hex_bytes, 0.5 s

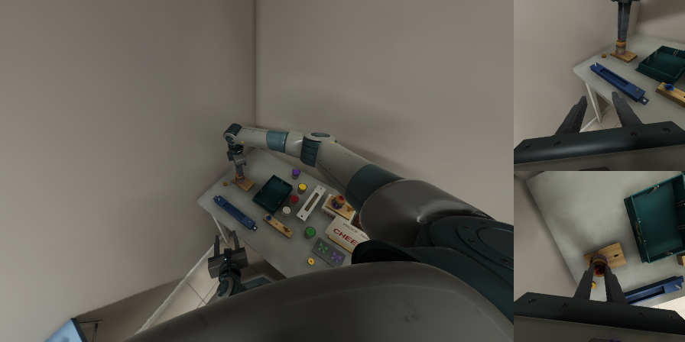R -93 728 552, 0 100 0, 38 0 -93, 24. L -129 738 219, -23 58 78, 96 0 29, 60. Base. Camera 816, 0 79 61, 100 0 0

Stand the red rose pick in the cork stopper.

7F97FE808800800800B57800800800800800800879800800800
